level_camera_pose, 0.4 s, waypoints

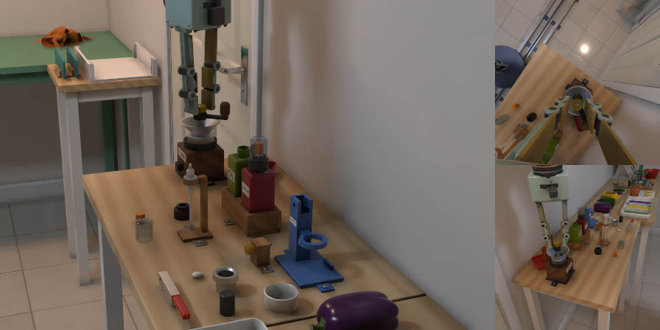R -98 455 1609, 0 100 0, 66 0 75, 39. Camera 629, 0 35 94, 100 -1 0
R475614652500600500566500575039

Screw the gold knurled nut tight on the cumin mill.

R476614652500600500557500582000
